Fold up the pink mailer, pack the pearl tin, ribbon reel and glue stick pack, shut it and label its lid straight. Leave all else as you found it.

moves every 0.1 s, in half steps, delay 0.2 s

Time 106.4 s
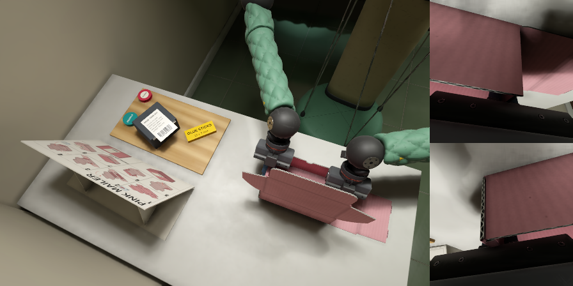C562 R523715325481588457591500460010e525658474 L572716301481589458591500459002e705645336

hold
R500544496
R502530496
R504514497
R504510497
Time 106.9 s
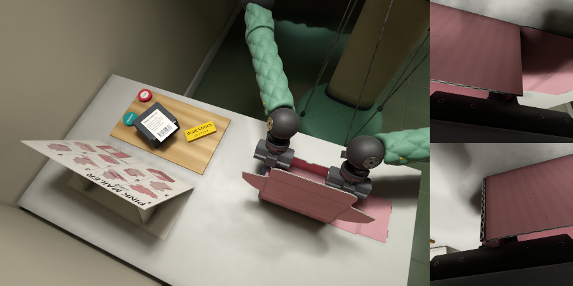C562 R523715325481589458591500460009e525658474 L572716301481589458591500459002e705645336

hold
hold
R504512497492502502490 L501516503499502502538
hold
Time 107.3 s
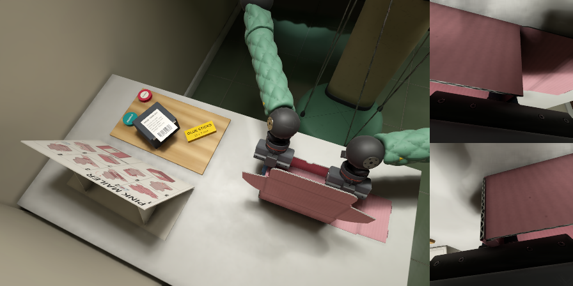C562 R523715325481588457591500459010e525658474 L572716301481589457591500459002e706645335

hold
R504512497
hold
hold
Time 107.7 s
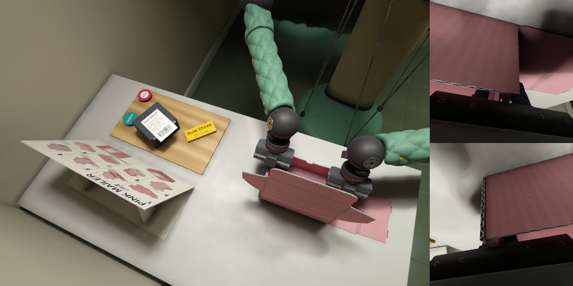C562 R523715325481588457591500459009e525658474 L572716300481589458591500459039e706645335

R505512496492500502500 L500490504499500502500
R506512494 L504444505499498502500e503488486
R504514493492500502500 L512404504503496499500e510472473
L520390509509498496500e510466469
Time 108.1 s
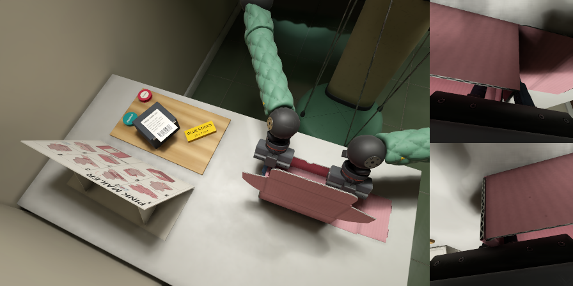C562 R523715325481588457592500460009e525658475 L572711301481588458591500459040e707644334

L538418502515500492500
R504514497 L567464481518500492500
L583496468518500492460
L592506463518500492500e559474487
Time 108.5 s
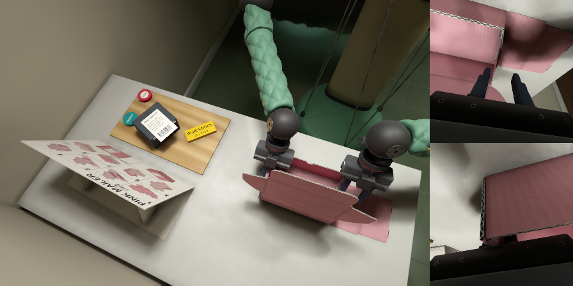C562 R523715325481588457592500460009e525658474 L581695300485593466592500460040e715637329

L589510466520500493500e552472487
L586516462521500491500
L577534467521500491500
L561556471521500491500
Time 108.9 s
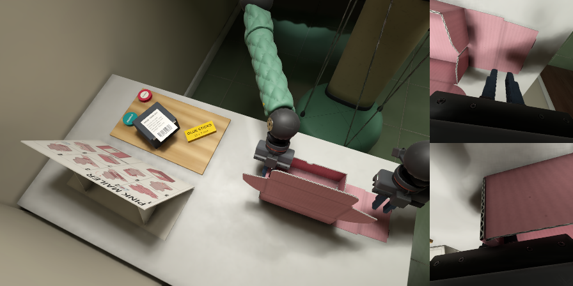C562 R523715324481588457592500460009e525658474 L600697292491598480592500460000e729631327

L546572473522500489500
L536578476521500491500
L524562486515500492500
L512528495
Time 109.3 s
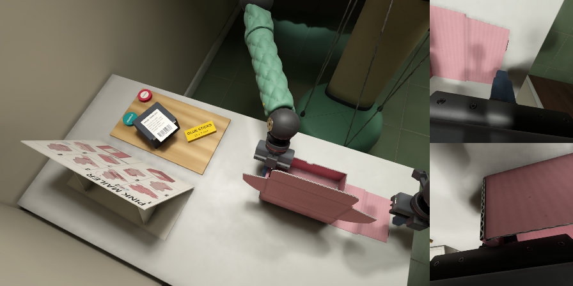C562 R523715324481588457592500461009e525658474 L612712285498600497592501460000e730632328

hold
hold
hold
hold
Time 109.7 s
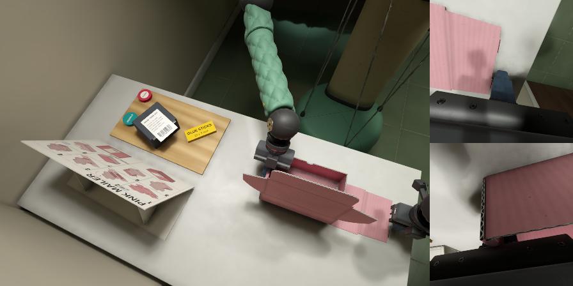C562 R523715324481588457592500461009e525658474 L613716285500600500592500460000e729633328

hold
L498498504
L498498504
hold
hold
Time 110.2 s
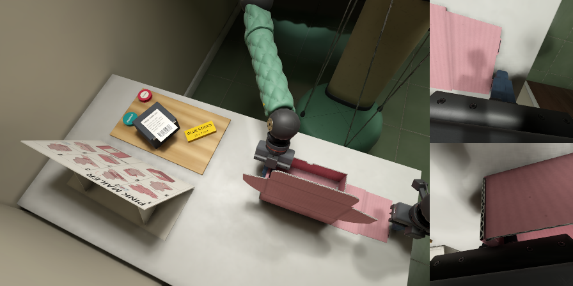C562 R523715324481588457592500461009e525658474 L613716285500600500592500460000e729633328

L501506503500498500500
L502512505
L493508510500498500500
L484502512e477504497
L484496512
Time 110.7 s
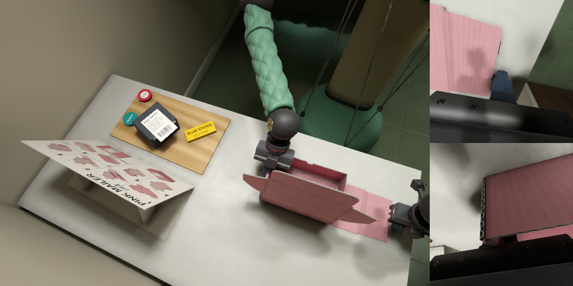C562 R523715324481588457592500461009e525658474 L613718285500600500592500461000e728634329

L489488508
L491474504502500505500
L489466508504500514500
L485464510510500524500
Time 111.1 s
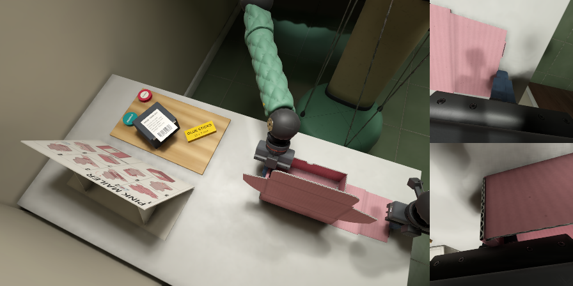C562 R523715324481588457592500460009e525658474 L612716286500600500592500461000e728633328

L480464512514500533500
L475466514515500535500
L468468517515500535500
L459476521515500535500
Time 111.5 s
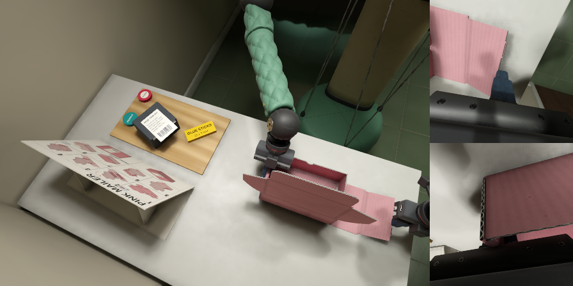C562 R523715324481588457592500460009e525658474 L609709287482598508591520462000e735633330

L453482525512500536512
L455478524503496536500
L464464517492490532536
L465460518480484524500
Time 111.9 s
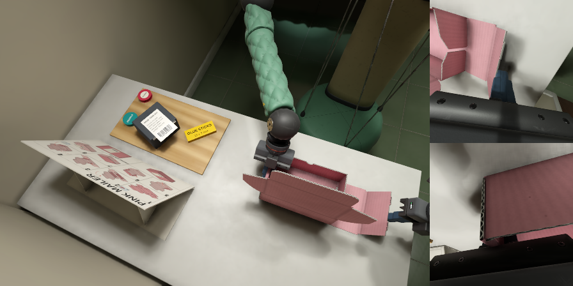C562 R523715324481588457592500460009e525658474 L601704290458589516582545465000e739637335

L459462521473482517537
L447468526472480514500e486526522
L436478529471480512525
L431494531469482506500
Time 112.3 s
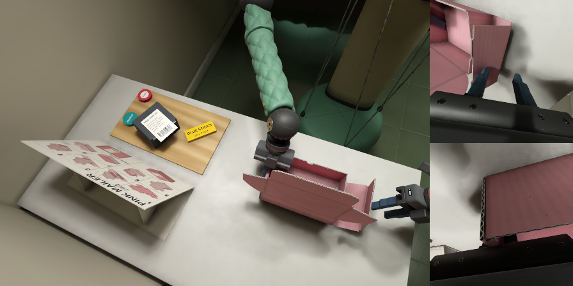C562 R523715324481588456592500461009e525658474 L593696294443582496578553467060e742641340

L434508530472486501500
L457506520482492499500
hold
L501500503
